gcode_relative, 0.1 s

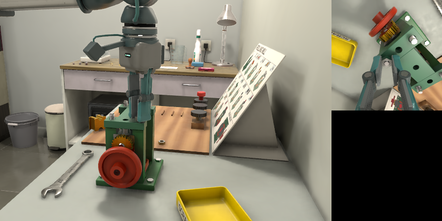R 805 -3 164, 0 0 -100, -74 67 0, 16. Base. Camera 931 -569 336, -13 95 -28, 99 14 3

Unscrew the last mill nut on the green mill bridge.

G91 G1 X0.0 Y0.0 Z0.0 A0.0 B0.0 C10.4 S0.4
